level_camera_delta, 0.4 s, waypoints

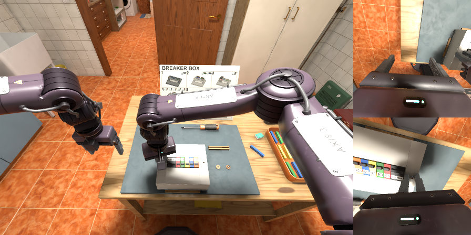R -60 553 268, 1 100 0, -96 1 -29, 16. L -254 476 269, 0 100 0, 100 0 -2, 95. Base. Camera 649, 0 74 67, 100 0 0

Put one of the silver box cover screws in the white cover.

R500494500500500500506 L500500500
